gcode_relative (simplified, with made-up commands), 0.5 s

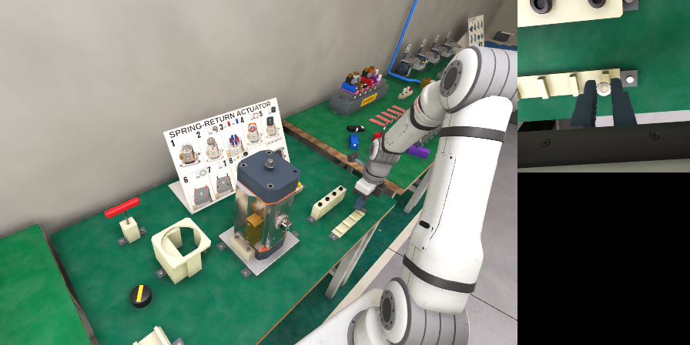R 389 -295 786, 0 0 -100, 18 -98 0, 15. Base. Camera 59 390 1451, 61 -46 -65, -54 -84 8

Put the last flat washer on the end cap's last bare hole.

G91 G1 X7.7 Y68.9 Z83.9 A0.0 B0.0 C0.0 S5.0
